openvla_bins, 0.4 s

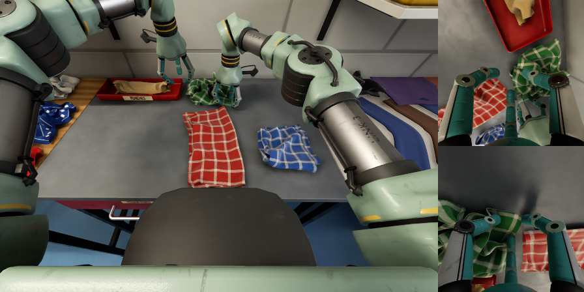R 37 -182 659, 0 61 79, -38 73 -56, 43, tips 0 -29 147, 25 15 146, -25 15 147. L -141 -245 579, 1 47 88, -11 -88 47, 46, tips 0 31 147, 27 -15 146, -26 -16 146. Base. Head 0 52. Camera 1204, 0 -62 -79

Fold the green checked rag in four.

128 131 131 128 128 128 76 128 128 128 128 128 128 128 128 128 128 128 128 128 128 128 83 128 128 128 128 128 128 128 128 128 128 128 128 128 128
